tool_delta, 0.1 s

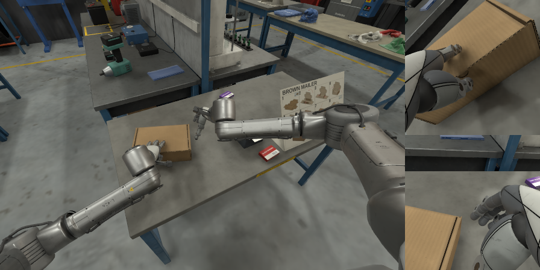R -28 564 586, -44 90 -3, 2 4 100, 94, tips 10 -4 134, 25 106 135, 7 106 135, -12 107 131. L -185 642 432, 0 100 2, 10 2 -99, 59, tips 26 -88 116, 37 -158 101, 6 -169 106, -25 -160 101. Base. Head -8 46. Camera 702, 0 72 69, 100 0 0

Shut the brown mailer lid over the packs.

R503498510500500500501t500500500i500500500m500500500r500500500 L500500504498500500498t500500500i500500500m500503504r500501500 B500500500
